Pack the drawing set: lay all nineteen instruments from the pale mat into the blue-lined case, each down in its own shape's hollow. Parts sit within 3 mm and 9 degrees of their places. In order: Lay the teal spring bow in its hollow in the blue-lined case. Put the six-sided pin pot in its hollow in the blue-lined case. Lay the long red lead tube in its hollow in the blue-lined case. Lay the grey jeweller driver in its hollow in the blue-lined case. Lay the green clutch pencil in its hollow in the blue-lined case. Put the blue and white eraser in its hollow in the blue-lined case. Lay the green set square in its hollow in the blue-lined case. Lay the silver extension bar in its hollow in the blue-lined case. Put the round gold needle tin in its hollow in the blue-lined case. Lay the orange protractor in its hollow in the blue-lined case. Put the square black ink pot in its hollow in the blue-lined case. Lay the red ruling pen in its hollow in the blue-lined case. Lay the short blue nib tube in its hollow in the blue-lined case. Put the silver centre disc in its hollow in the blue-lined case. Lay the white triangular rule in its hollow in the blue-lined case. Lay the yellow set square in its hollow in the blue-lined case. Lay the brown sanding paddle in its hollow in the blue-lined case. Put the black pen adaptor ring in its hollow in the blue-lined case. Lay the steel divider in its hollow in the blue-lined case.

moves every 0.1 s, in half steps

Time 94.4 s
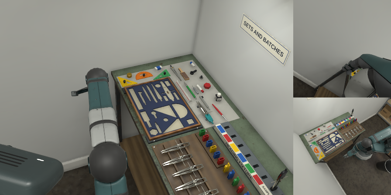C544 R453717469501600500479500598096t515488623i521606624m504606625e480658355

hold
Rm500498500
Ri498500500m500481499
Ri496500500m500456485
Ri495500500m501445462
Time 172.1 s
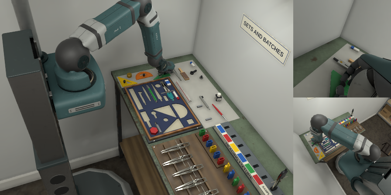C544 R533766572486595527589500546002t517534607i518559608m506543574e496634517

Rt500498499i500499499
Rt500501498i500498498m500500498
Rt501502498m500500497
R500498500t501504498i501496498m500500497
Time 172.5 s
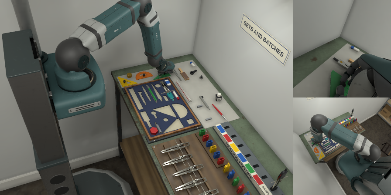C544 R533766572486595527589500546002t518534606i518558607m506543572e496634517

R502486498m500500497
R501472494t500503499m500500497
R500462482498500498500m500500497
R502458466496498496500m500500497
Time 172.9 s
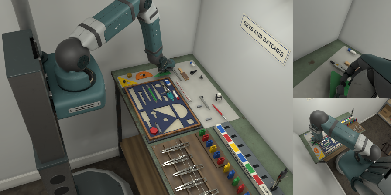C544 R533760569486596526589500546002t518534606i519558607m507544568e496629516

R504462445493496493500m500500497
R505468429491496491500
R507480415489496491500m500500497
R508490407489498491500
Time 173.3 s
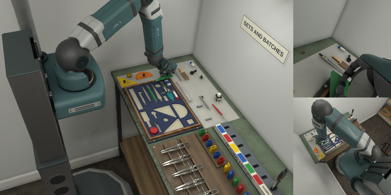C544 R535754552492598519587497549002t518534606i519558607m507544565e498620510

R508496403487498491500
R508498401487498491500m500501498
R510500400487498491500
R510500400485498492500
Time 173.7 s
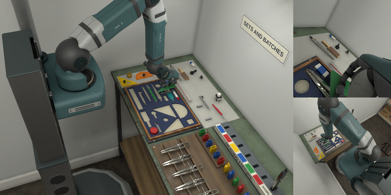C544 R537754531499599510586496551002t518534606i519558607m507545563e504616502

R510500400485500492500
R509500398485500492500
R509500398485502494500
R509500398485504494500
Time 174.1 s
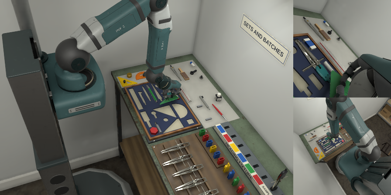C544 R539753509505600500586496550002t518534606i519558607m507545562e509614491

R510500400485504494500
R510500400485504496500
R508500407486504497500
R507500415486504497500
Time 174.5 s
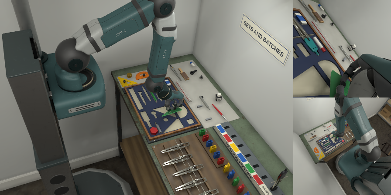C544 R541753489508599489588498548002t518534606i519558607m507545562e514613480

R506502427488504497500
R506506439490504497500
R503514455
R503520470496502498500
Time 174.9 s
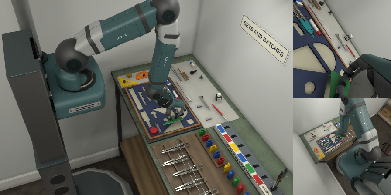C544 R541756478509598483589500546002t518534606i519558607m507545562e517615472

R502514484
R501504494498500500500
hold
hold
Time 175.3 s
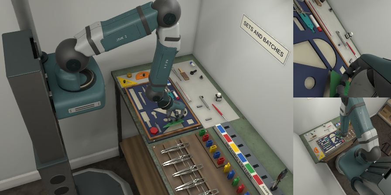C544 R542757476509598482589500546002t518534606i519558607m507545562e519616470

R502502500502502498500
R502502500504504496500
R502502500
R500504500502502498500
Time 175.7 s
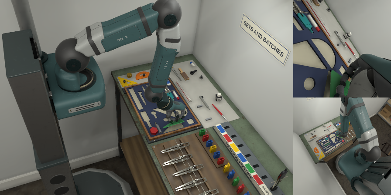C544 R542757476511598484589497545002t518534606i519558607m507545562e519617470

R500510502502502498500
R500516500
R502518496
R503516494498500498500
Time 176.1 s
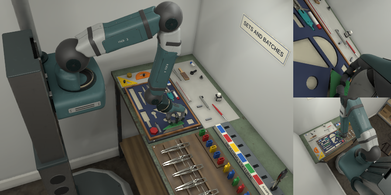C544 R543760476512598484590496544002t518534606i519558607m507545562e520621470

R504514496
R502512498
hold
R500500500
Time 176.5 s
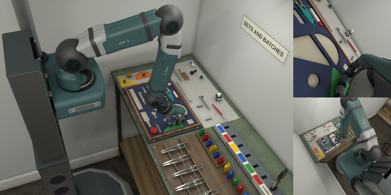C544 R543762475512598483590496544002t518534606i519558607m507545562e521623470

hold
R500498500
hold
hold
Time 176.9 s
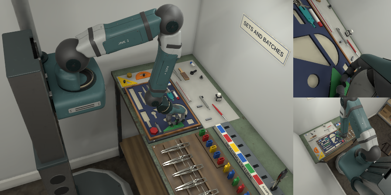C544 R543762475512598483590496544002t518534606i519558607m507545562e521623470

R500500498500498498500
R500498498498498496500
R500498498497496494500
R500500498
